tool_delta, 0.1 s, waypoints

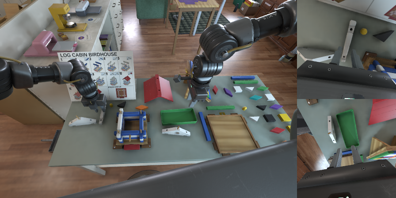R 195 488 341, 0 100 0, -4 0 100, 30. L -277 631 382, 1 100 0, 100 -1 4, 30. Base. Head -12 54. Camera 690, 0 81 59, 100 0 0

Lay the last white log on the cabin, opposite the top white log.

R500500500500501499500 L500501538500500501500 B500500500 E501500
